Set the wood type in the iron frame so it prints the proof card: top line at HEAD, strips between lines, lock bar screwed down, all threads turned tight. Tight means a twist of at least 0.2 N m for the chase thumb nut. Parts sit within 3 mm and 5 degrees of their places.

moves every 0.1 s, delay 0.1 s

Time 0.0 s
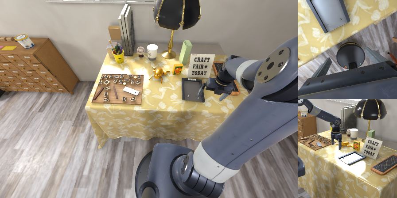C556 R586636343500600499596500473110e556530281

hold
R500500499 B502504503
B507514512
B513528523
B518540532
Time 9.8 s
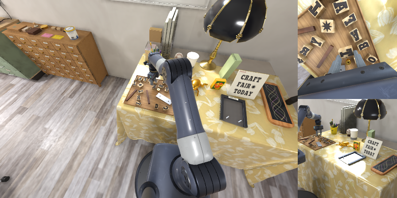C556 R509672404500600500547500588041e526574331

R563499484
R565499483500499500500
R565499483
R565499484500499499500
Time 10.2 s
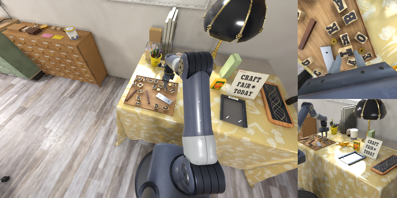C556 R539671397499600500545500589041e543564327

R565499484500498499500
R565499483
R566499483500499500500
R566499483500499500500
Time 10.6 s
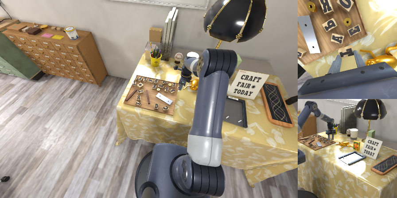C556 R564671391500600500543500590041e554561325

R566499482500499499500
R565499483500499499500
R566499483500499499500
R566499483500498499500
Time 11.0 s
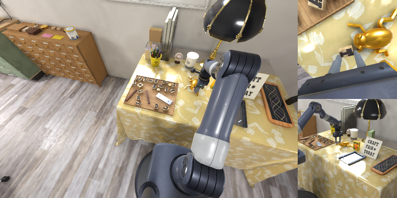C556 R592671384500600500542500591041e569562321

R565499483
R565499483500499500500
R562499483500499500500
R559499484
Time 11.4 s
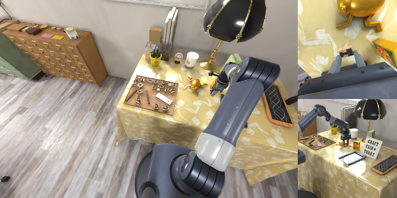C556 R621671377500600500540501592041e584567317

R551499486500499499500
R542500489
R532500492
R521500494
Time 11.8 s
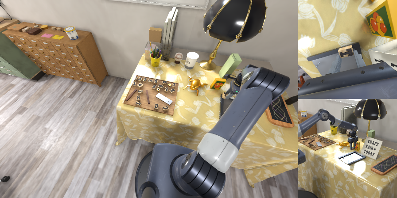C556 R644671371500600499538501592041e596575314

R511504496
R504508498
R501508499
R500506499501499500500
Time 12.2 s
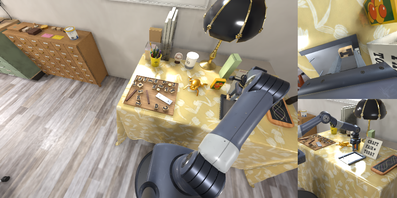C556 R651674370500600499538501592041e599579314

hold
R499500500500500500500
hold
hold
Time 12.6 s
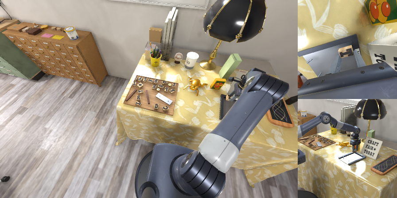C556 R651675370500600500538500593041e599580314

hold
hold
hold
R499499500
hold
R499499499
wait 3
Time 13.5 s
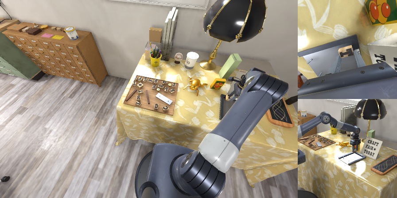C556 R650675370500600500538500593041e599579314

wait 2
R498502500
R498505499
R498509499
R499511499
R499511499
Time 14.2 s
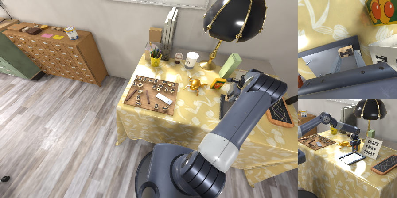C556 R650678370500600500538500593041e600581314

R500510500
R499505501
R499501502
R498500502
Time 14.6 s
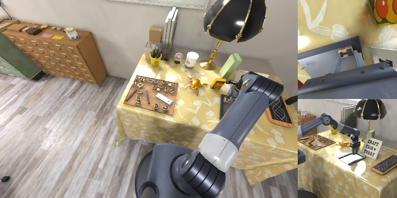C556 R650682370500600500538500593041e600583315

R498500501
hold
hold
R500499499500500500510
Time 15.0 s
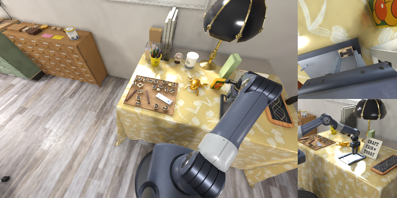C556 R649682371500600500538500593041e600584316

R500498499500500500505
hold
R500497499
R499493499
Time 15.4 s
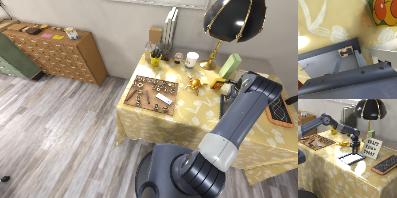C556 R649682371500600500538500593046e600583315

R499489499
R497484500500501500500
R492482499500502500508
R478488498500505500500
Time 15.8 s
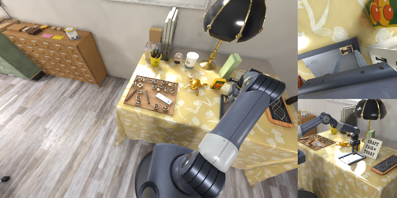C556 R648676371500600500539500592048e598579314

R463496498500510500500
R448499498500514500500
R439499497500516500500
R433499496500517500500
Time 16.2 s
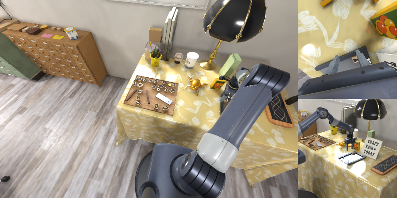C556 R630675370500600500554500584054e591570314

R433499496500517501500
R434499497500518501500
R432499496500518501500
R434499496500517500500
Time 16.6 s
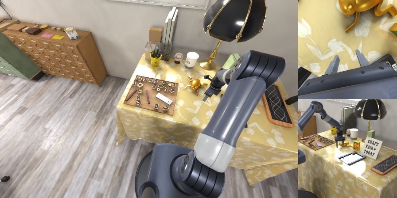C556 R601675369500600500574500567054e576558315

R432499496500518500500
R431500496500518501500
R432499496500518501500
R434499497500518501500
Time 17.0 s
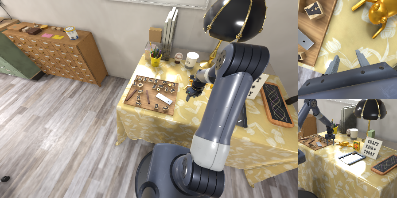C556 R568675367501600500591499542054e556551315

R432499497500518501500
R434500496500517501500
R434499496500517501500
R433499496500518501500
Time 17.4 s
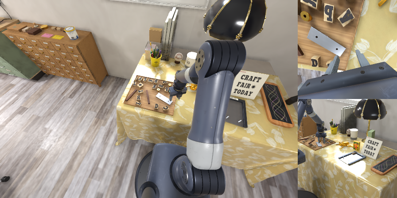C556 R538675365501600500599499516054e540549314

R432500496500518501500
R434500496500518501500
R434499497500518501500
R434499497500517501500
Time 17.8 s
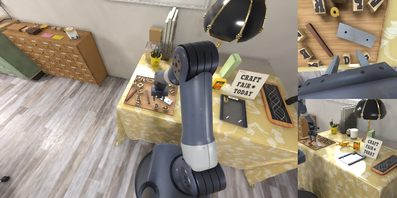C556 R512675364501600500600499492054e528550314

R438500496500517501500
R446499497500515501500
R455499497500512501500
R468499498500509501500
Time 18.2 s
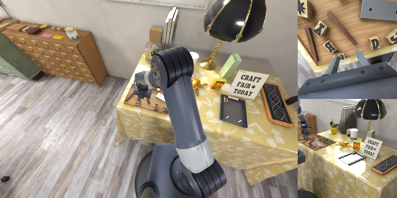C556 R487675363501600500595499469054e514553312

R478500498500506501500
R488503499500503501500
R494505500
R499505500
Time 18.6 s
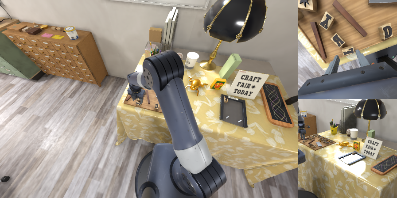C556 R478676362500600499592500461054e508557312

R501504499
hold
hold
hold
hold
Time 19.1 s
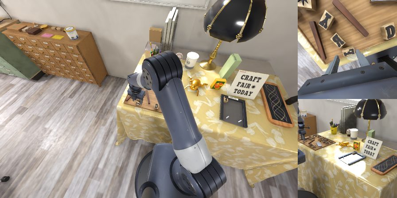C556 R478677362500600499592500461054e508557313

hold
R502499499
R502499499501501500500
hold
R500500499500500500500
hold
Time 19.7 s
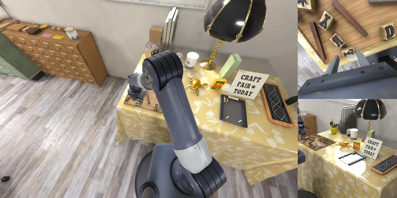C556 R478677362500600500592500461054e508557312

hold
R502502498500501500500
R504507498500502500500
R504511498
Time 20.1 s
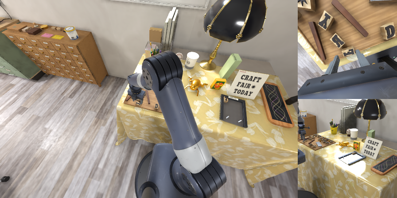C556 R479679362500600500592500460054e508558313

R502512499500501500500
R501510499
R501505499
R500501499
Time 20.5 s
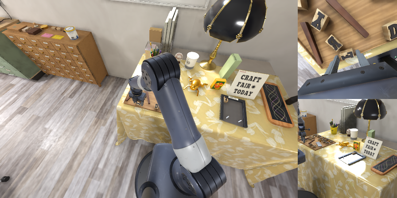C556 R479683362500600500591499459054e507560315

hold
R500499500500500500481
R501499500
hold
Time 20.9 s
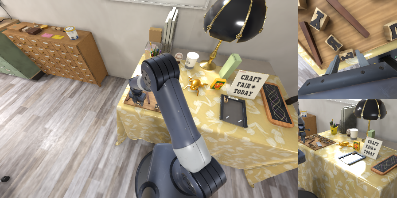C556 R479684362500600500591499459043e507560315

hold
hold
hold
R501493499
R501485499
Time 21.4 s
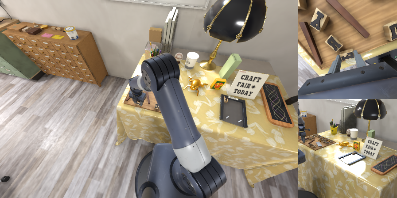C556 R479683362500600500591499459041e507560314

R503475499
R508469499500498500500
R521475500500494500500
R536488501500491500500
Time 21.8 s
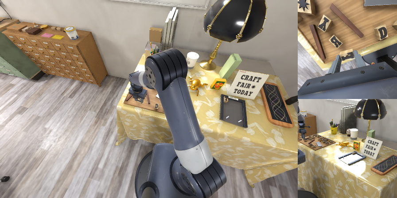C556 R484672362500600500593500463041e512553310

R551496502500487500500
R562498502500484500500
R567499502500483500500
R569499502501482499500
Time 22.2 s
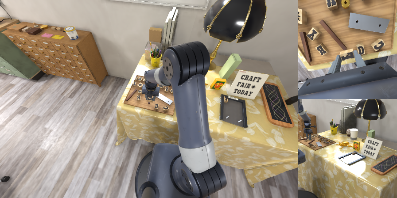C556 R505671363499600500598501481041e521549311

R569500502501482499500
R570499502500482499500
R570499502500482499500
R569500502500482499500
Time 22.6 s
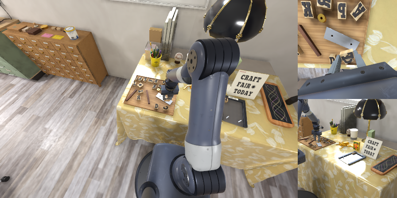C556 R539671364499600500599501512041e541546311

R568500502500482499500
R570500502500481499500
R569499502500482499500
R569499502500482499500
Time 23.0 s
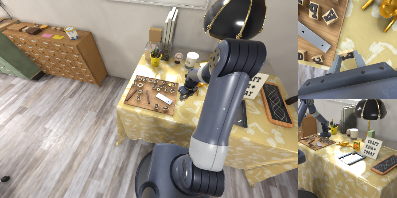C556 R565671365499600500593501536041e553547312

R568499502501482499500
R569500502500482499500
R570499502500482499500
R568500502500482499500
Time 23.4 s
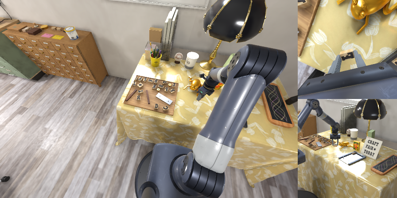C556 R599671366499600500578501562041e573553312

R568500502500482499500
R569499502500481499500
R566499502501482499500
R564499501501483499500
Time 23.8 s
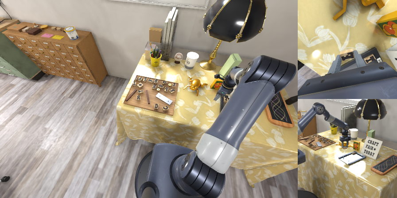C556 R629671368500600500558500582041e588564312

R555499501500485499500
R547499501500487499500
R534500501500491500500
R523500500500494500500
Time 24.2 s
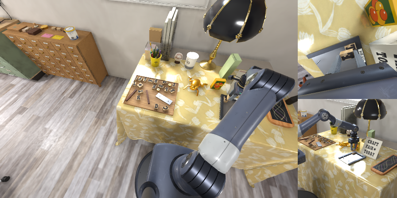C556 R650671368499600499541501591041e598576312

R512504500
R505507500501499499500
R501508500
R500506499
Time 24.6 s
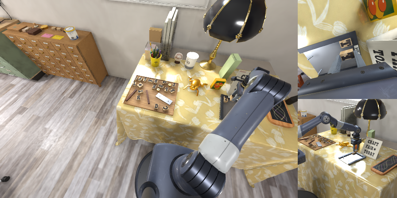C556 R653673369500600500538500592041e600579313

hold
hold
hold
R500499500
hold
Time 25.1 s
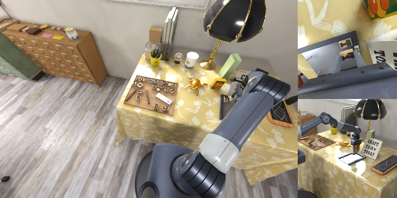C556 R653675368500600500538500592041e601580313

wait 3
R499499499
hold
R499502499
R500506499
R500510499
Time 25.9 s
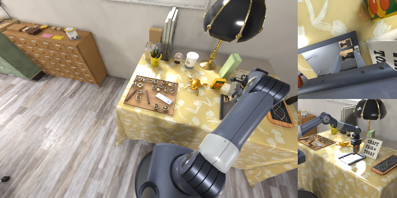C556 R653676369500600500538500592041e601581313

R500512499
R499512499
R499510500
R499506501
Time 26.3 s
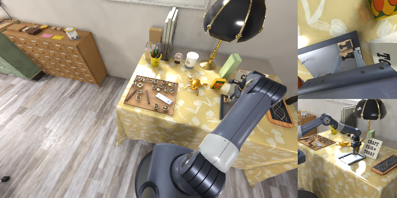C556 R653680369500600500538500592041e602583314

R499502502
hold
R498499501
hold
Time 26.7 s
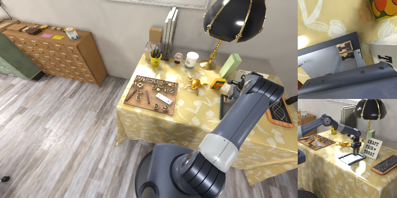C556 R653682369500600500538500592041e602585315

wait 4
R499499500
hold
hold
hold
R499499499500500500510
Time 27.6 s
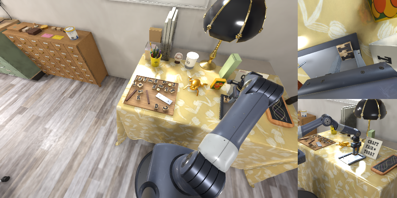C556 R653682370500600500538500592041e601585315

R499498499500500500505
hold
R499497499
R499494499
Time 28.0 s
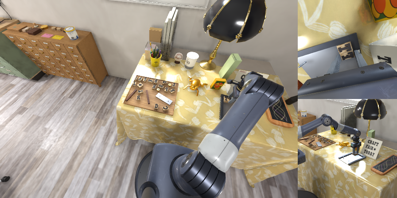C556 R652682370500600500538500592046e601584315

R499489500
R498485500
R493483501500501500508
R481488503500503500500
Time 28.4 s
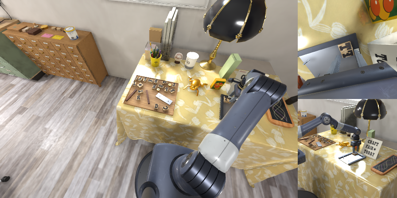C556 R651676370500600500539500592051e600580314

R467495506500505500500
R453498510500508500500
R442498513500510500500
R436499513500510500500
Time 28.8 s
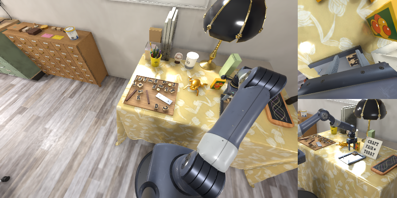C556 R632675374500600500549500587054e590571316

R436499512500510501500
R436499513500511501500
R436499513500511501500
R435499513500510501500
